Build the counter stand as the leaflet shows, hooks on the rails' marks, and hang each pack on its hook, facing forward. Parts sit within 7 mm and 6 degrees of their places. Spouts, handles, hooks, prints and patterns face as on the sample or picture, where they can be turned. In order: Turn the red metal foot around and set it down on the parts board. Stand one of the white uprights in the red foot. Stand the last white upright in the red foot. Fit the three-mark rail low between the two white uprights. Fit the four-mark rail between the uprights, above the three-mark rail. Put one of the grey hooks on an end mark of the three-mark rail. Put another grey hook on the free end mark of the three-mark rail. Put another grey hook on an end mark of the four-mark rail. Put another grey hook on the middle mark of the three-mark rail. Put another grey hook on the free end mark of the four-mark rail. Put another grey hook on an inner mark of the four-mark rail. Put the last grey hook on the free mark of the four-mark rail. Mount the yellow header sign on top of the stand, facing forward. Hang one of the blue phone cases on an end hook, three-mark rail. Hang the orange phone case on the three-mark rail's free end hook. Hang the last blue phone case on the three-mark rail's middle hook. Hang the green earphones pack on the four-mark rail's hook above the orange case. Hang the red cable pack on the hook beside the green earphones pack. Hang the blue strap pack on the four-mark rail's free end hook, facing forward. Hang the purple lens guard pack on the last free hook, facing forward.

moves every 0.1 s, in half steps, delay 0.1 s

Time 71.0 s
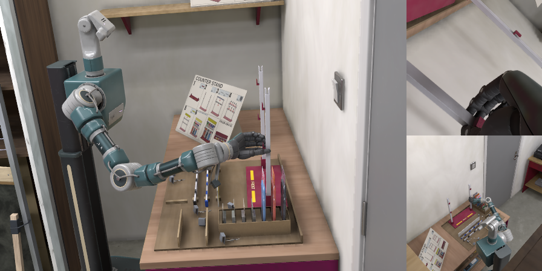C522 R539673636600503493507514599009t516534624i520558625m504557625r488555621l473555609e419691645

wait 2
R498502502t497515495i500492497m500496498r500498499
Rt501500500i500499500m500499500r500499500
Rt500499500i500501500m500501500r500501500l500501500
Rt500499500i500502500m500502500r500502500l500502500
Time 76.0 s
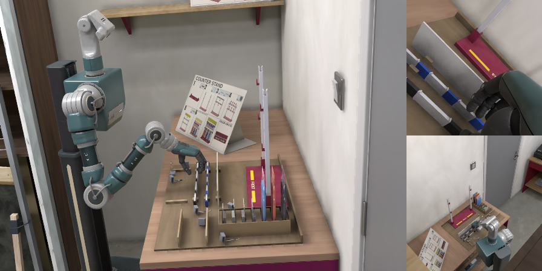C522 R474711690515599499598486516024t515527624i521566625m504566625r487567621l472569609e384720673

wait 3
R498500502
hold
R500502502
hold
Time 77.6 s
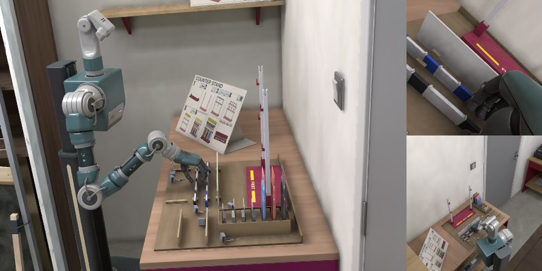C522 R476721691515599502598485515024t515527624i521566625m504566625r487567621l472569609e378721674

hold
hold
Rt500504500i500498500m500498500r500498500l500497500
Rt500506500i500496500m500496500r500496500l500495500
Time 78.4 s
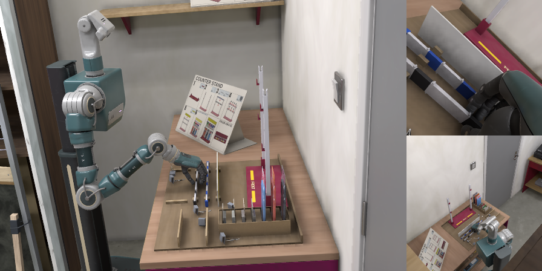C522 R476722691515599502598484515012t515534625i521561625m504561625r487563621l472563609e376721674

Rt500505500i500495500m500496500r500496500l500495500
Rt500505500i500495500m500496500r500496500l500495500
Rt500501500i500499500m500496500r500496500l500495500
Rt500499499m500496500r500496500l500496500
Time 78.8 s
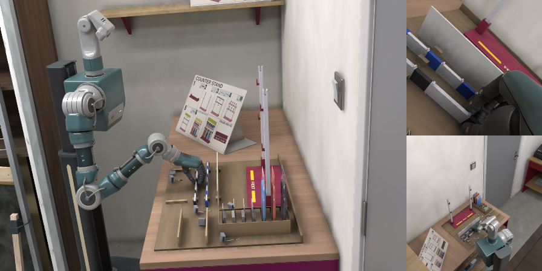C522 R476722691515599502598484515004t515538625i521557626m504556625r487558621l472556609e376721674

Rm500495500r500496500l500497500
Rt500505499i500496499m501500500r500494500l500497500
Rt501513497i499492498m500499499
Rt502520493i499489496m500497497l500499500
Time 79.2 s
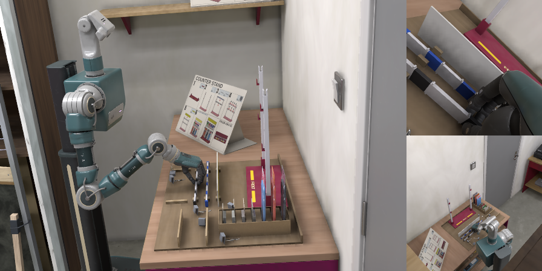C522 R476722691515599502598484515003t515537624i521556626m504554625r487552621l472552609e376721674

Rt502521492i499488495m500495497r501497499
Ri499487495m501494497
Rr501496498
Rm500495498
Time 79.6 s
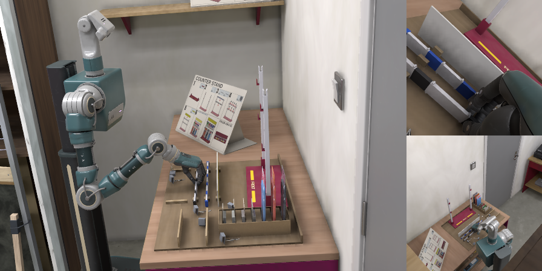C522 R476722691515599502598485515000t515539624i521556626m504554625r488551622l472552609e376721674

Ri499488495r500497499
R498496502
R500482502500500502500
R500462502498500504500
R504438502499500506500
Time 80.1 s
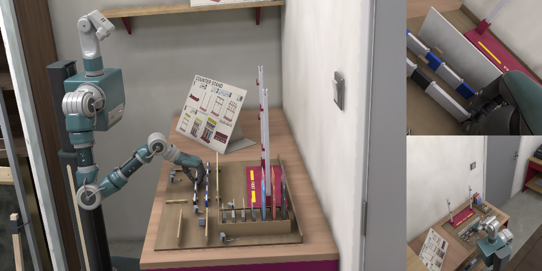C522 R476721691515599502598485515000t515539624i521556626m504553625r487551622l472552609e377721674

R510420503499500508500e583480469
R534412496e604466455
R555414486
R567418483
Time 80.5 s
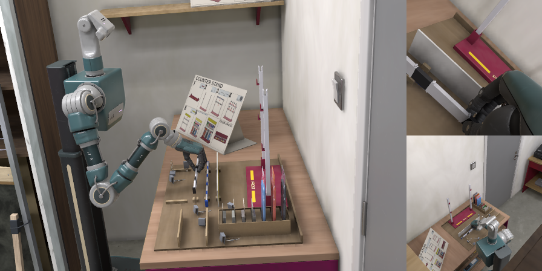C522 R479706690511599501598489515000t515539624i521556626m504553625r487550622l472552609e394717669

R571418484e603440463
R571420484t501521492m501497499r501497498e594432460
R570420480500502500500
R571420484e580428477
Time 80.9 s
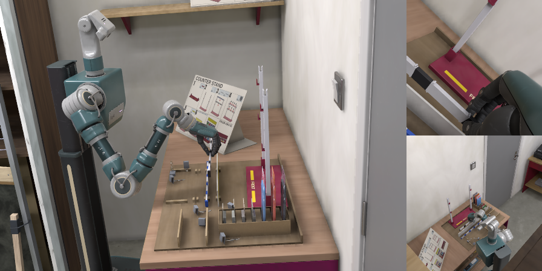C522 R494690686510600501598490515000t515539624i521556626m504553625r487550622l472552609e415705662

R573420484e573420470
R573420482e568420479
R571420482e560416482
R571420486e554410480
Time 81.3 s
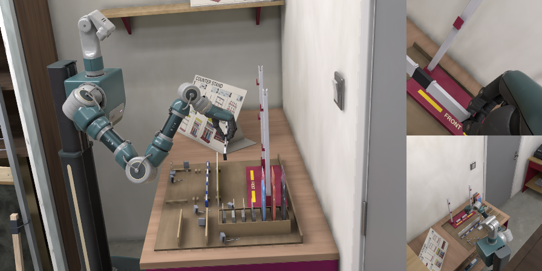C522 R509674682509600501599491514000t515540624i521556626m504554625r488550621l472552609e432689658

R571424484500502498500
R571440486e544424501
R569460491e532430497
R560484494e520450498
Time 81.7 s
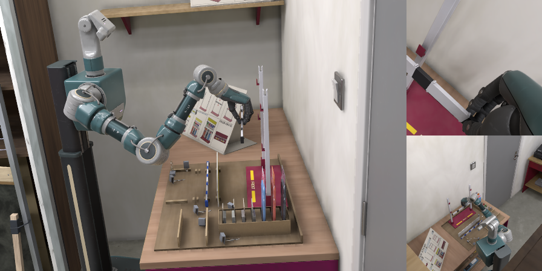C522 R524659679509600501599491513000t515540624i521556626m504554625r488550621l472552609e443672656

R546502497
R524508503
hold
hold
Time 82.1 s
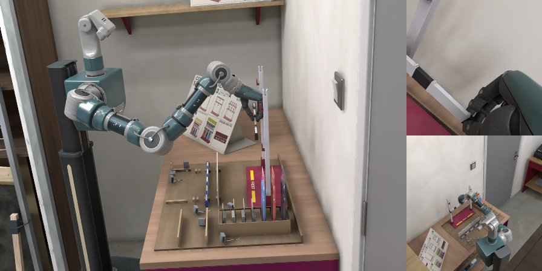C522 R535657677509600501599491513000t515540624i521556626m504554625r488550621l472552609e446664657

hold
hold
R498500502
R506500501
R518504498500500502500e505476491
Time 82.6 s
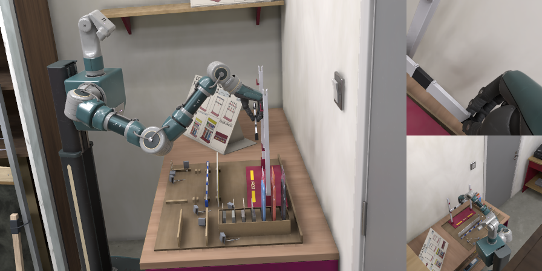C522 R534657677510599501599490513000t515540624i521556626m504554625r488550621l472552609e446665657

R526508495500498504500e505470489
R525512491500498504500t500520491r500498499
R518516498
R508520503
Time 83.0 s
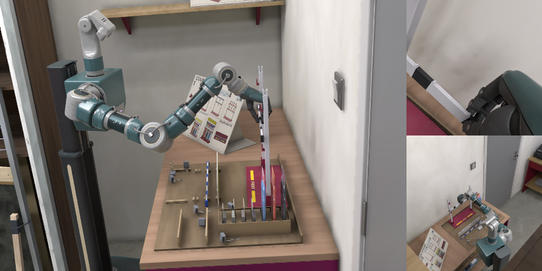C522 R539659676507600502599492514000t515540624i521556626m504554625r488551621l472552609e447660656

R498524502500500500500
R494524501
R494520503
R494518505
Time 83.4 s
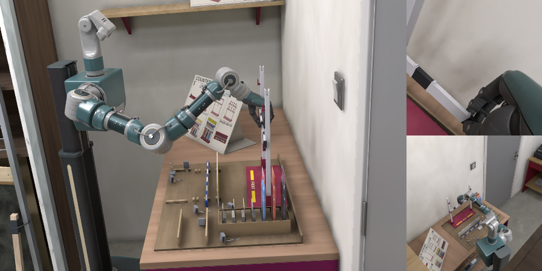C522 R540664676507600502599493514000t515540624i521556626m504554625r487551621l472552609e446663656

R494512505
R496506502
hold
hold
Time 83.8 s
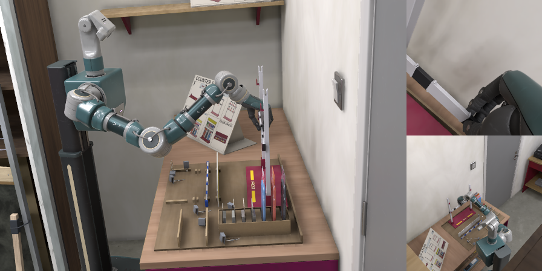C522 R539667676508600502599492514000t515540624i521556626m504554625r487551621l472552609e445665655

hold
Rt500510497i500493498m500498500r500499500
Rt500501500i500499500m500499500r500499500
Rt500499500i500501500m500501500r500501500l500501500
Rt500499500i500502500m500502500r500502500l500502500
Rt500499500i500502500m500503500r500503500l500503500
Rt500498500i500503500m500503500r500504500l500504500
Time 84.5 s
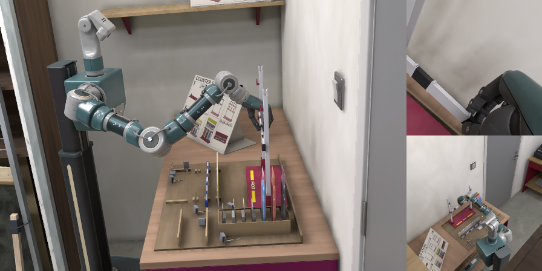C522 R539667676508600502599492514004t516537625i521558626m504555625r487552621l472553609e445665655

Rt500492500i500507500m500509500r501507499l500509500
Rt500492500r500512500l500512500
Rr500509500
Rm500503500r500506501l500506500
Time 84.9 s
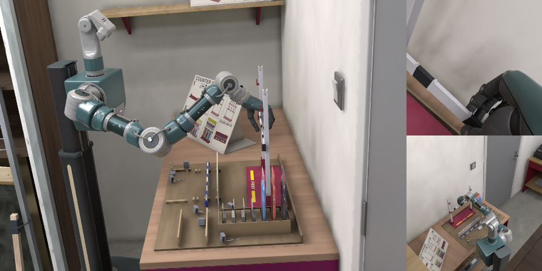C522 R539667676507600502599493514017t515531625i521564626m504563625r488559621l473562609e445665655

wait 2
Ri500500499r500501500
hold
R498490502
R498472502
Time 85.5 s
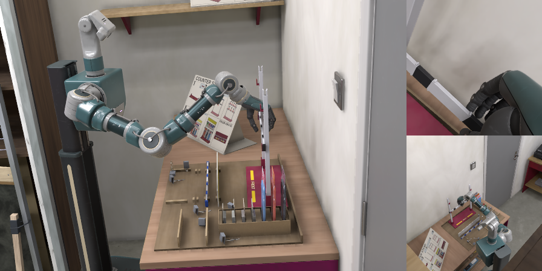C522 R539667676507600502599493514022t515529625i521565625m504566625r488566622l473568609e445665655

R480460504
R449460507
R422486508500500498500t500498500i500501500m500501500r500501500l500501500
R415528513502502496500
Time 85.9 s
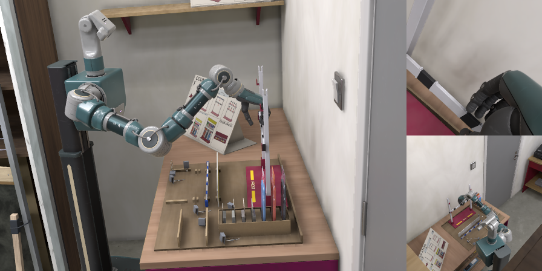C522 R533660676508600502599492514022t515529625i521565625m504566625r488566622l473568609e445664654

R418564519501502494500l500501500
R422580522501500494500
R424582524499498492500
R426584522499500492500
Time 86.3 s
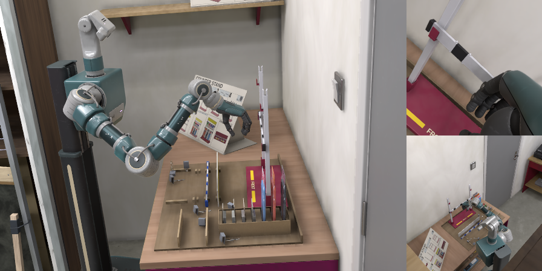C522 R516673680513599503598487514025t515527625i521566625m504567625r487567622l473569609e433679648

R426584522501500492500
R426582522501500492500
R426582522501500492500
R426582524499500492500
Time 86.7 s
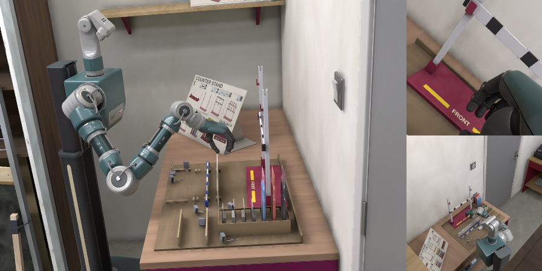C522 R501690684520598503597480514025t515527625i521566625m504567625r487567622l473569609e415695645

R428582524499500494500
R432580521499500494500
R442568518501500494500
R455550515499500494500
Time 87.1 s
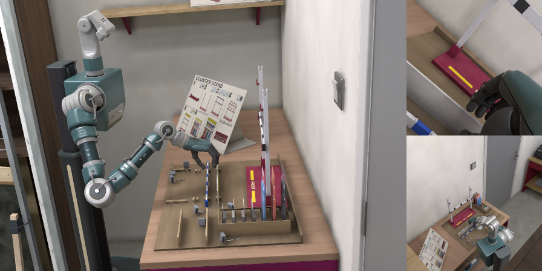C522 R487707688525597503596475514025t515527625i521566625m504567625r487567622l473569609e393705645

R473530509
R488514505
hold
hold
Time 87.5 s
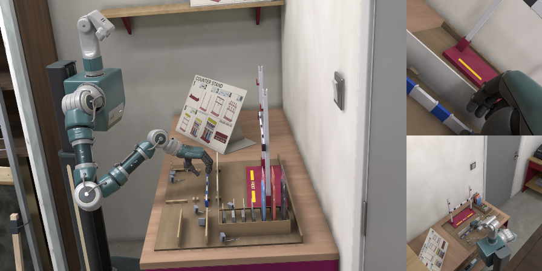C522 R482712689527596503595473514025t515527625i521566625m504567625r487567622l473569609e383708645

hold
R507508505502498500500
R515520508
R519532508502498498500
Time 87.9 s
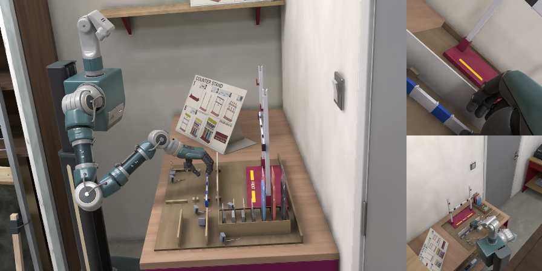C522 R483713690527596504595473514025t515527625i521566625m504567625r487567622l473569609e383708645

R515538508
R507536505
R502530504
R500518502
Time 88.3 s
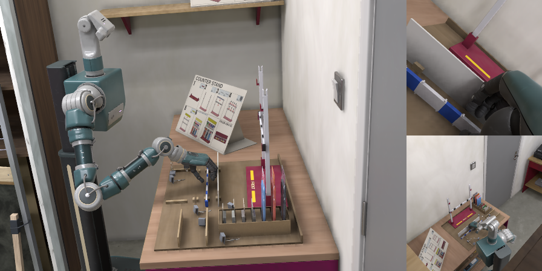C522 R486721691527596505595472515025t515527625i521566625m504567625r487567622l473569609e382709648

hold
R498500502
Rt500504500i500498500m500497500r500497500l500497500
Rt500506500i500496500m500495500r500495500l500495500
Rt500506500i500496500m500495500r500495500l500495500
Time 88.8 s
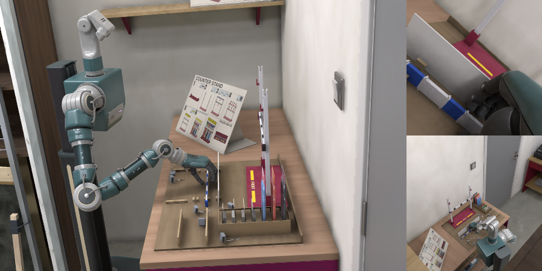C522 R486722691528596505595472515024t515527625i521566625m504566625r487566622l473568609e381710648

Rt500506500i500496500m500495500r500495500l500495500
Rt500505500i500496500m500495500r500495500l500495500
Rt500505500i500496500m500495500r500495500l500495500
Rt499506500i500495500m500494500r500495500l500495500
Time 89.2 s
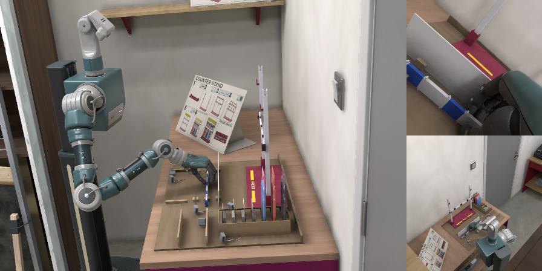C522 R486722691528596505595472515010t516535625i521561625m504559626r487560622l473561609e381710648

Rt499506500i500495500m500494500r500495500l500495500
Rt500501499i500499500m500494499r500495500l500495500
Rt501510497i499497499m500499499r500496500
Rt502517493i499493497m500498497
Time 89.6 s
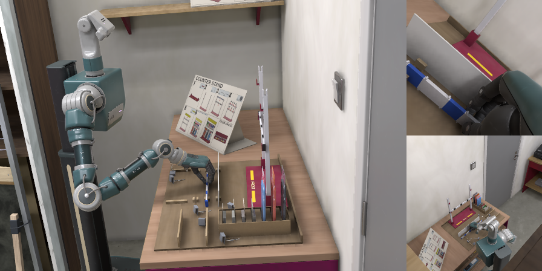C522 R486722691528596505595472515003t515538626i521557626m504554626r487554622l473555609e381710648

Rt502524490i499490496m500496497
Rt502522491r501496498
Rr501495498
Rt501520492
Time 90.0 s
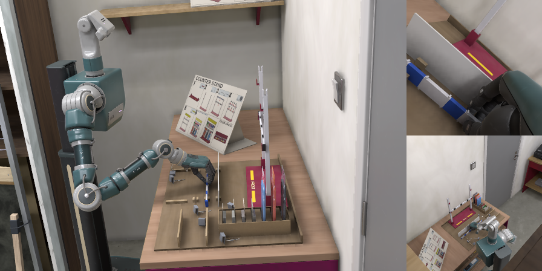C522 R486723691527596505595472515001t516540624i521557625m504555625r487552622l473553609e381710648

Rr500496498
hold
R500496502
R500480502498500504500
R502460502497500510500
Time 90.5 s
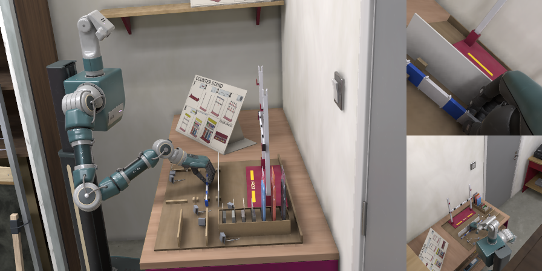C522 R486722691527596505595473515001t515540624i521557625m504554625r487552622l473553609e381710648

R506438503498500516500
R510420503498500520500
R520404500498500516500
R529398493
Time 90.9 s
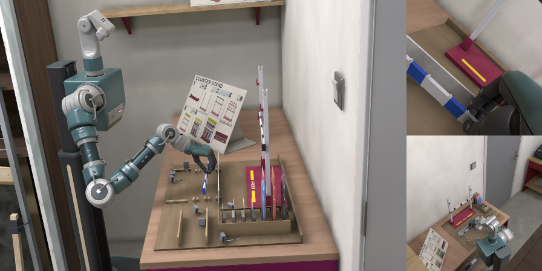C522 R487709690516599503598484515000t516540624i521557625m504554625r487551621l473553609e393706647

R537398490
R541400488500500502500
R543400487
R543400487500502500500
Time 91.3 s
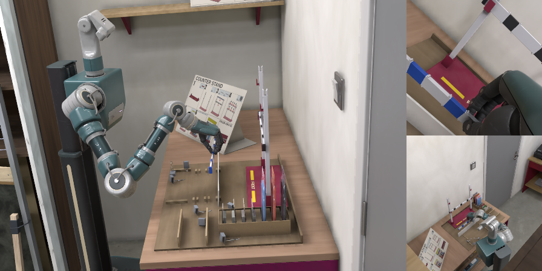C522 R495688688513599502598487515000t516540624i521557625m504554625r487551621l473553609e412697646

R541400490
R541400490
R543400487
R543402487
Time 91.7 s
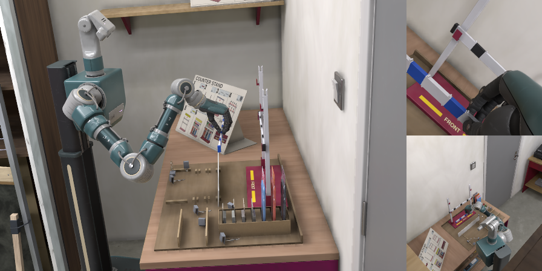C522 R505667685513599502598487514000t516540624i521557625m504554625r487551621l473553609e428684647

R541402490
R541400490500502498500
R541400490
R543400487
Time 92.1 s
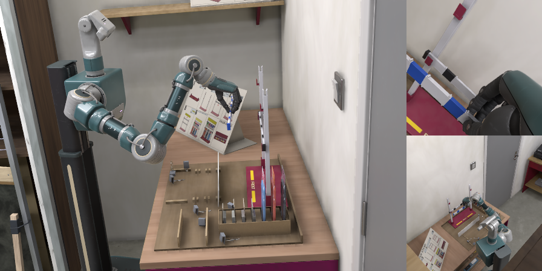C522 R514647682513599502598486513000t516540624i521557625m504554625r487551621l473553609e440668649

R543400487
R543404489500502500500
R547422491t500520492i500489496r501498499
R554444494e513422513
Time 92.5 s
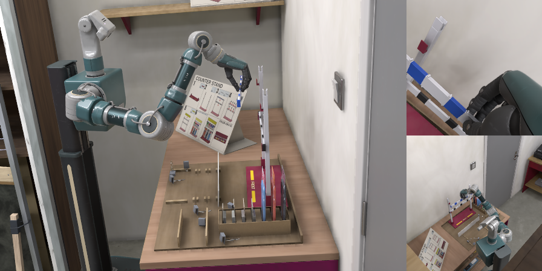C522 R524627679513599502598487512000t516540624i521557625m504554625r487551621l473553609e448649653

R552474495e507444505
R542496498
R524506501
hold
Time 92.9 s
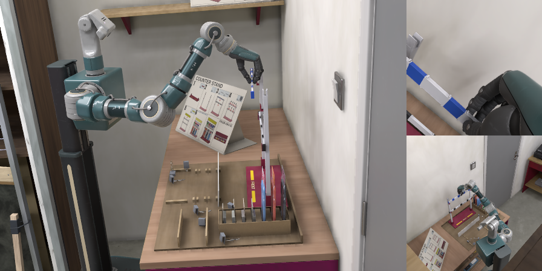C522 R534623677513599502598487512000t515540624i521557625m504554625r488551621l473553609e450637655

hold
hold
hold
Re495494492
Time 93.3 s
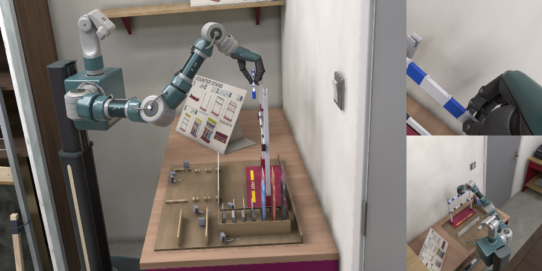C522 R534623677513599502598486512000t515540624i521557625m504554625r488551621l473553609e450637656

hold
hold
R510500501
R524504497502498502500
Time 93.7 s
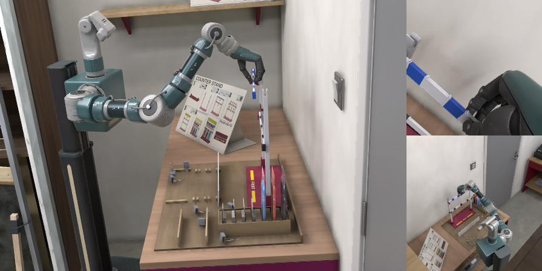C522 R534623677513599502598486512000t515540624i521557625m504554625r488551621l473553609e449636655

R528510497504496504500
R524514497
R512520499
R502522502
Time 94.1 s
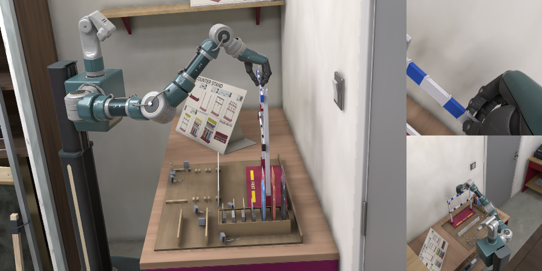C522 R540625676512599504598488513000t515540624i521557625m504554625r488551621l473553609e451634657

R496524502
R494522503
R494520503
R494516503
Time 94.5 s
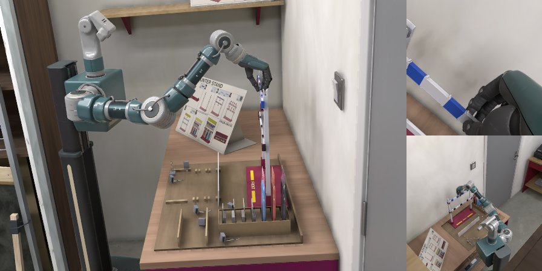C522 R540630676512599504598488513000t515540624i521557625m504554625r488551621l473553609e450638656

R494510503
hold
hold
hold
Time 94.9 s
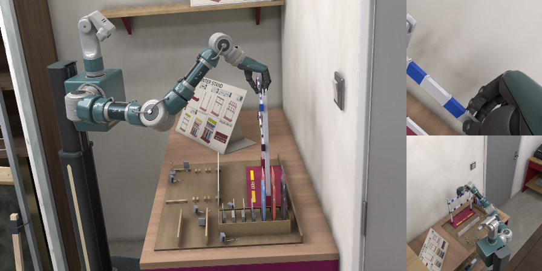C522 R539632676512599504598487513000t515540624i521557625m504554625r488551621l473553609e450641655

Rt499515494i499492497m500497499r500499500
Rt500505498i500497499m500499499
Rt500499500i500501500m500501500r500501500l500501500
Rt500499500i500501500m500501500r500501500l500502500
Rt500499500i500502500m500502500r500502500l500503500
Rt500498500i500502500m500503500r500503500l500503500
Rt500493500i500506500m500506500r500508500l500506500
Rt500490500i500509500m500509500r500509499l500509500
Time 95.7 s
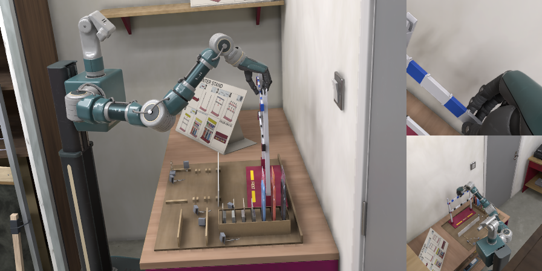C522 R539632676512599504598488513006t516538625i521560625m504557625r487553622l473556609e450641655

Ri500506500r500508500l500507500
Ri500501500r500507500l500507500
hold
hold
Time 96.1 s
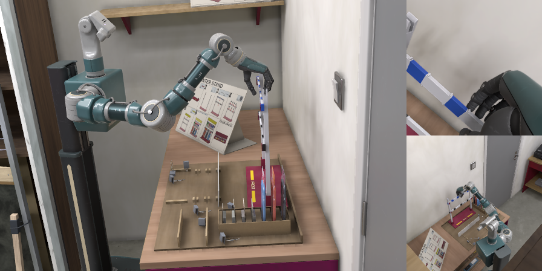C522 R539632676512599504598488513023t516528625i521567625m504565625r487564621l473565609e450641655

R498496504t499500500
R498482504
R494468505
R474460505
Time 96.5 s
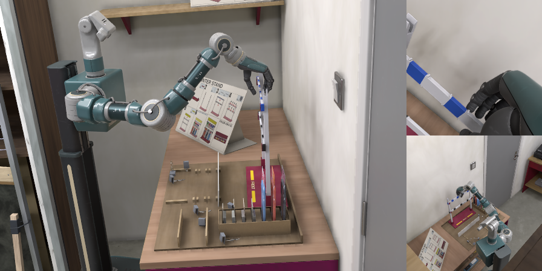C522 R539631676512599504598488513023t515528625i521565625m504566625r487566621l473568609e450640655

R454462505
R448472502
R456484503
R476494503
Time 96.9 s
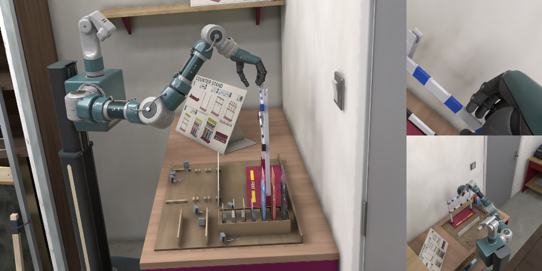C522 R532624676512599504598487513023t515528625i521565625m504566625r487566621l473568609e449638653

R492498505
hold
hold
hold
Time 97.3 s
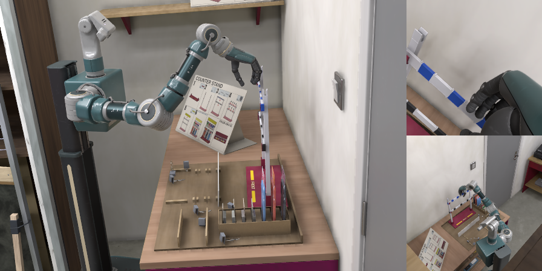C522 R529623676512599504598488513023t515528625i521565625m504566625r487566621l473568609e448639652

Rt500496501i499506502m500496498r500499500
Rt500484502i498519503m501484486r501488493l501495498
Rt500472501i496528501m501480469r502475475l504480488
Rt501468498i495530497m502483460r502476458l507471469
Rt500475496i496522495m501493469r501489458l505478459
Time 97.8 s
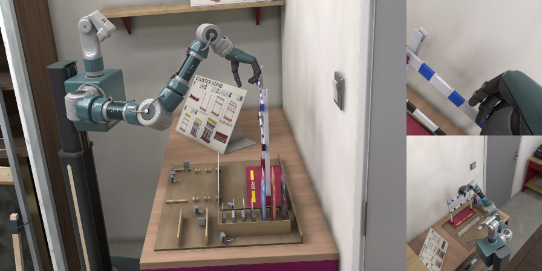C522 R529623676512599504598488513039t515513627i519584628m505550609r488552612l475559606e448639652

Rm501500482l501492465
Rm500500492r500501488
Rm500500496r500500495l500501495
Rm500500498r501499497l501500498
